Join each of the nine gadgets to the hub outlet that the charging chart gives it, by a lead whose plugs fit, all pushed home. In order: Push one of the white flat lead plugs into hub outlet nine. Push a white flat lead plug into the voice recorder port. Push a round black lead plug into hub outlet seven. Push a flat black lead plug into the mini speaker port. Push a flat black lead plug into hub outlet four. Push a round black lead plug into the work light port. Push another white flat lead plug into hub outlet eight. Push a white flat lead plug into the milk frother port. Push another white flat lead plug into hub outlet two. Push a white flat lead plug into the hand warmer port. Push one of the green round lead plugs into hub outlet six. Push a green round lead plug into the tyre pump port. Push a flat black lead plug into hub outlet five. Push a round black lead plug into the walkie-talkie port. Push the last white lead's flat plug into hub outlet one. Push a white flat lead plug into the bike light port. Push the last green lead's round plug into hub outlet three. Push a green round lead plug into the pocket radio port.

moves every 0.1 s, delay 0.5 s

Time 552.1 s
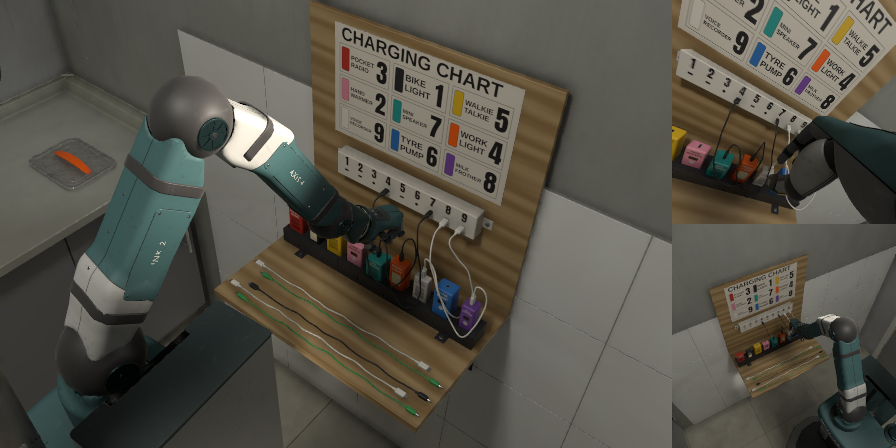C543 R520729483506597523582482554009t515529624i516563626m506543574e457612418

R465525524500494504500t500502500
R465525524500494504500t500503499i500495498m500500499
R464526523500494504500t500502500i499500500m499500500
R465525523500494503500t500504499i501496499m500500499
R465525523500494503500t501508497i502492497m500500497
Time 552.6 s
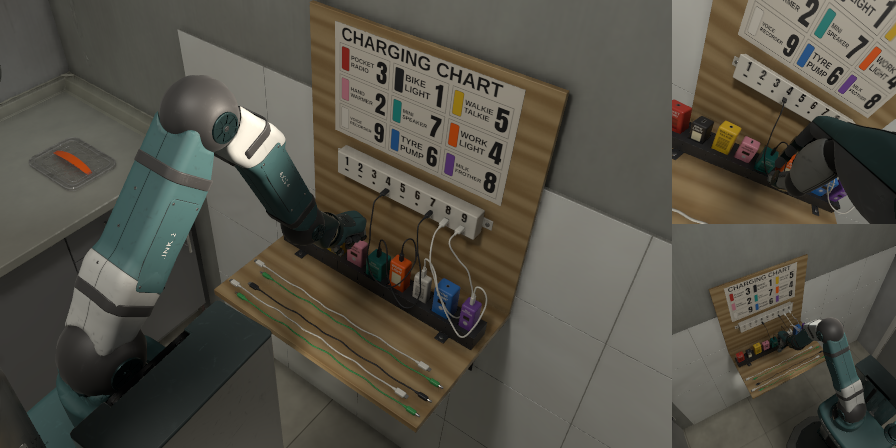C543 R503742495498597523578487562000t515534624i516556626m506543574e457619429

R465525524500495504500t500499500i500502500m500500501
R465526523499495504500t499498501i499504501m500500501
R465525523499495503500
R466524522500495503500t500499501
R471520518500496503500
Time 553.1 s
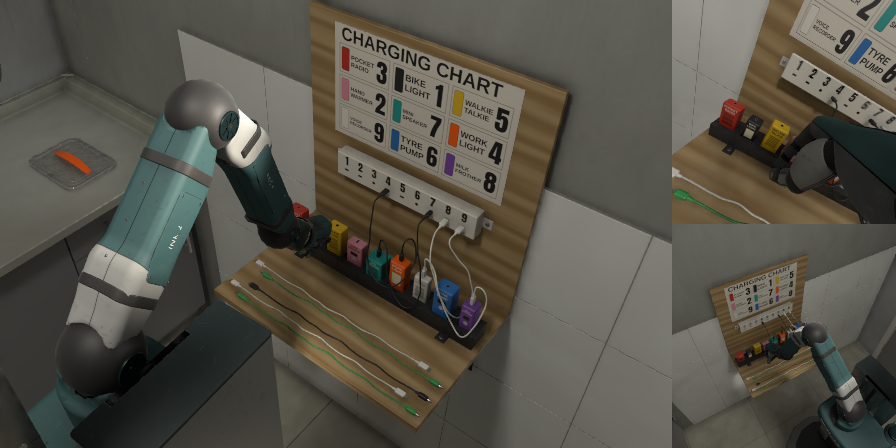C543 R484756507489597522571492570000t515538624i516554625m506543574e454628442

R479514514499497502500
R489507507
hold
hold
hold
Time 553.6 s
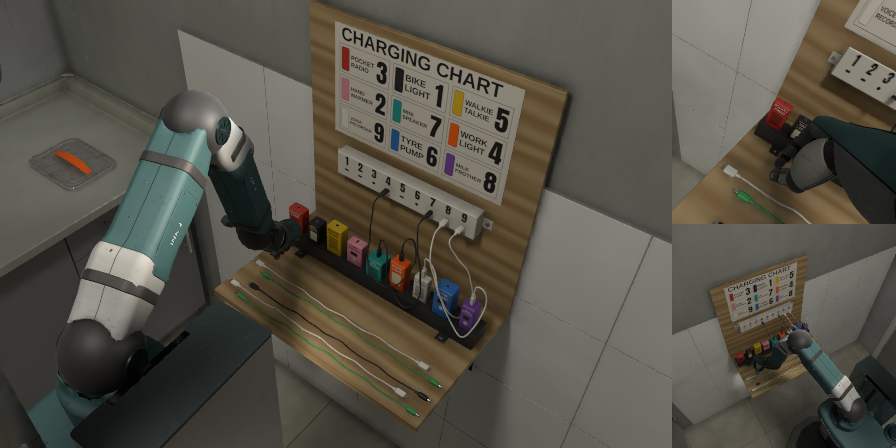C543 R466770519481596519565498576000t515538624i516556625m506543574e448639454

R499506500501501500500
R498514499501502501500
R497521498501502502500
R497523499502502502500
R493518503
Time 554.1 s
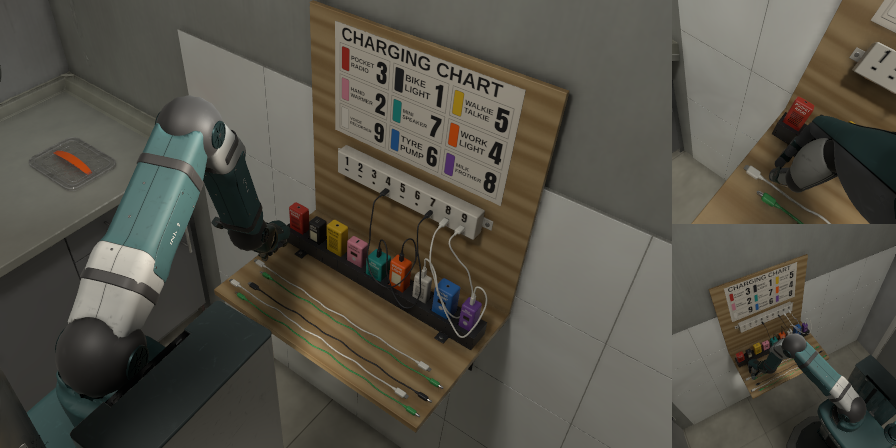C543 R461774523479596517562500578000t515538624i516556625m506543574e446643457

R489510509502500502500
R486504512502500502500
R484502512502499502500
R484502513502499502500
R484503513502500503500
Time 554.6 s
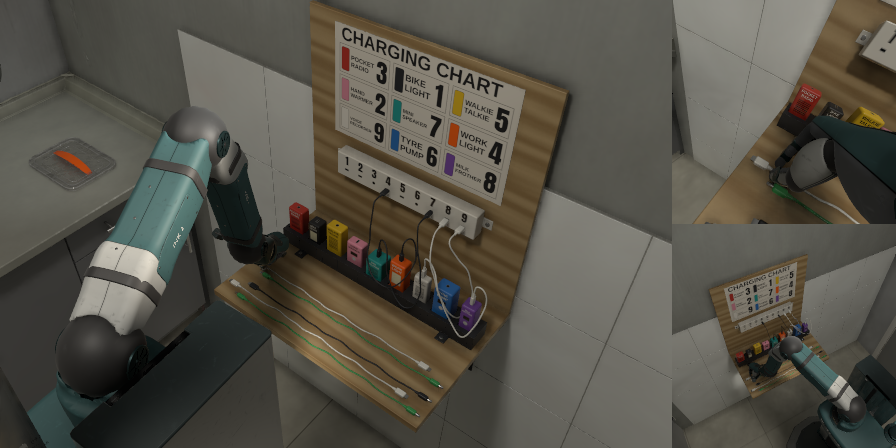C543 R459782522477595520565500576000t515538624i516556625m506543574e446649460

R484504512502500503500
R484505512t500498501
R487507510501500502500t500497501
R491505508t500499500
R495502503501500501500
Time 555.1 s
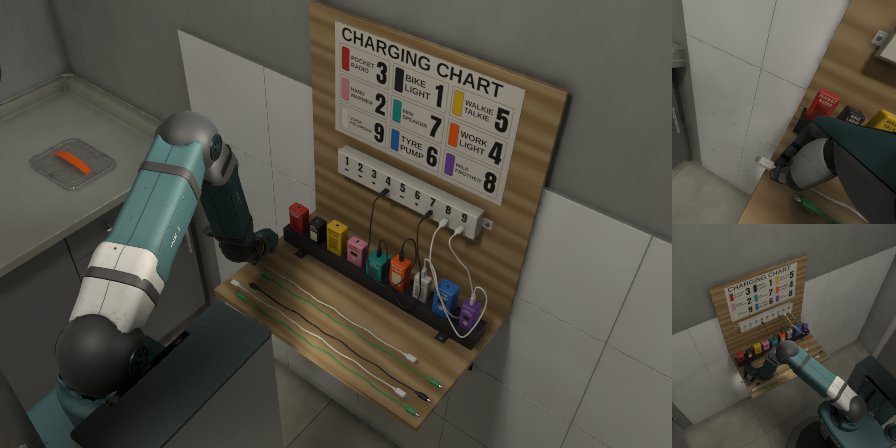C543 R452783529473594523564499577000t515539624i516556625m506543574e443653462

hold
hold
hold
Rt500493500i499507500
Rt500490500i499510500
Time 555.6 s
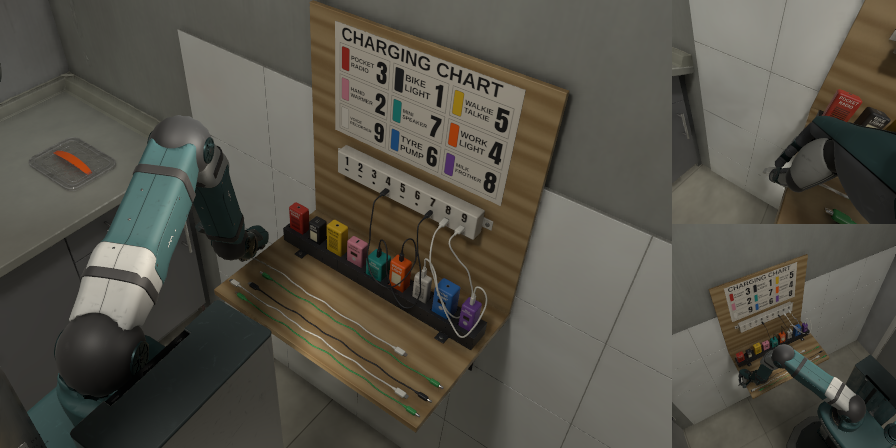C543 R445786534470592525564500577000t515537625i516556625m506543574e439657465

hold
hold
hold
hold
hold
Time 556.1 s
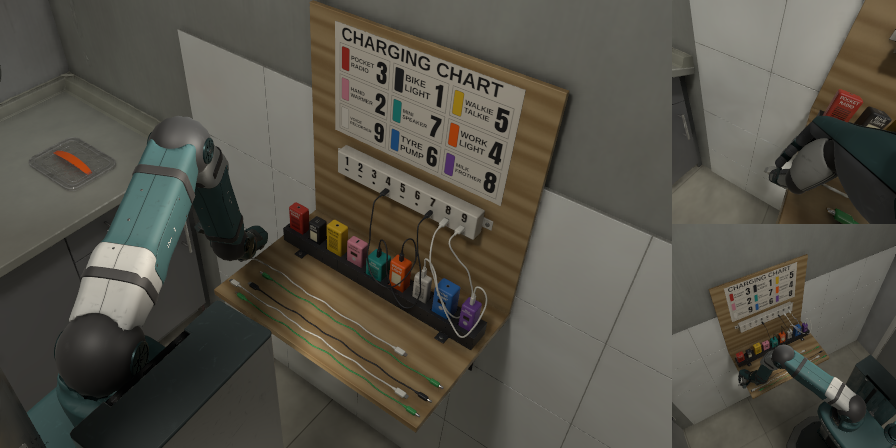C543 R445786534470592526564500577002t515534624i516559625m506543574e439657465

hold
hold
hold
hold
R501505500500499499500
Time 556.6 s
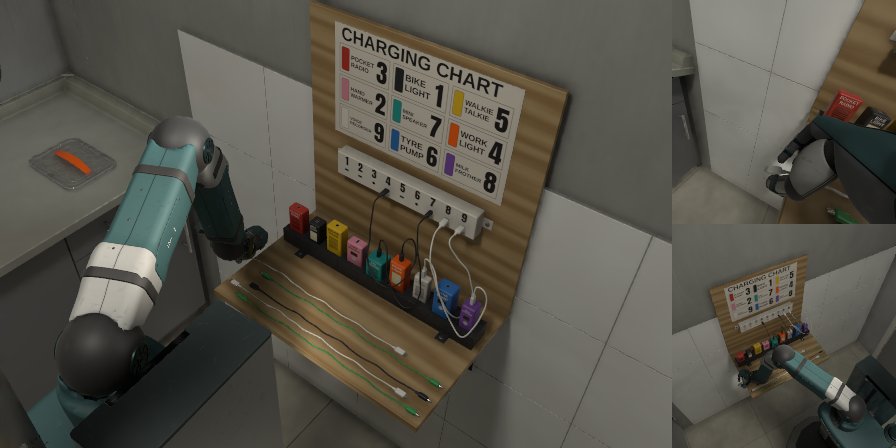C543 R445786534470592526564500577012t515528624i515565625m506543574e439657465

R502510501
R502508501
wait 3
Rt500505500i500495500
hold
Rt500505500i500495500
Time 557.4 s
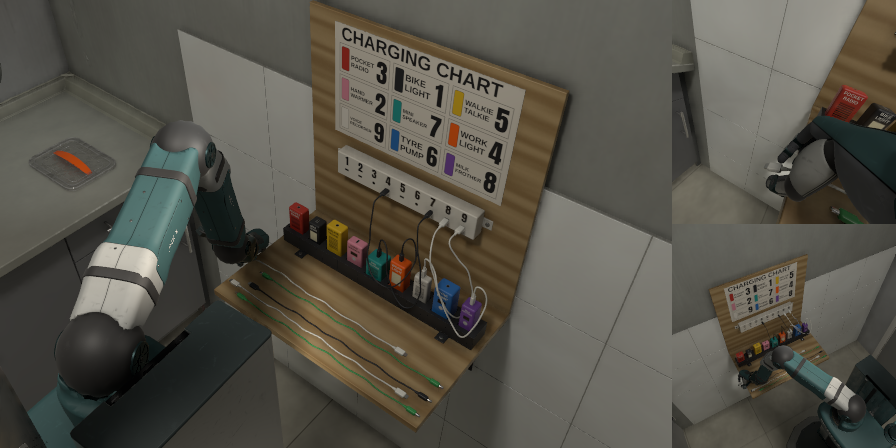C543 R446789534470592525564499577012t515528624i515565625m506543574e439659466

Rt500504500i501494500
Rt500504500i501494500
Rt500502500
Rt500504498i500496498
Rt501508497i501493497m500500497
Rt501511496i501490496
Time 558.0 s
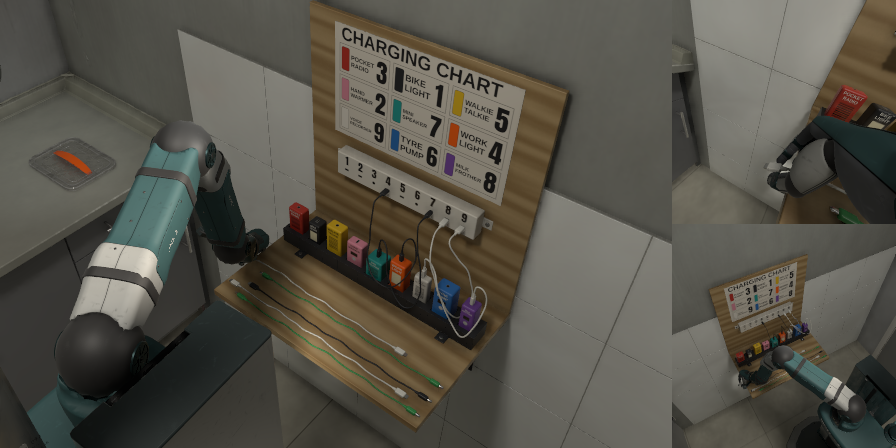C543 R446788534470592525564499577005t515532624i515561626m506543574e439659466

Rt501510497m500500497
Rm500500497
Ri502490497m500500497
Rm500500497
hold
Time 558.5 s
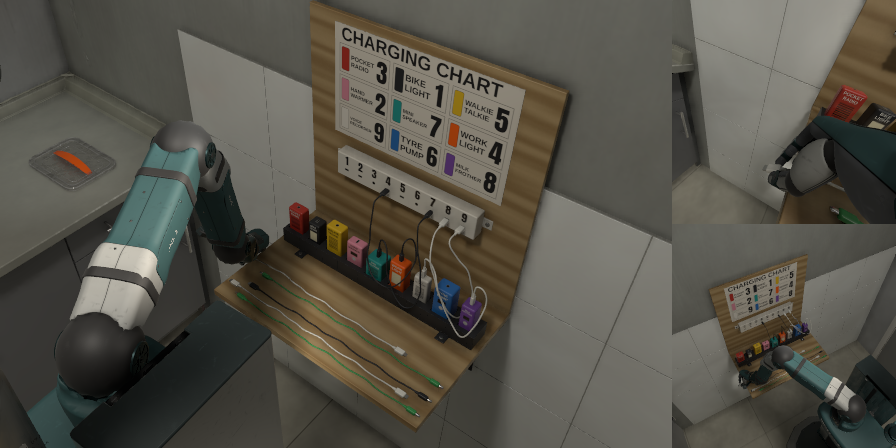C543 R446788534470592525564499577002t515534624i516557625m506543573e439659466

Rm500500497
hold
hold
Rm500500497
hold
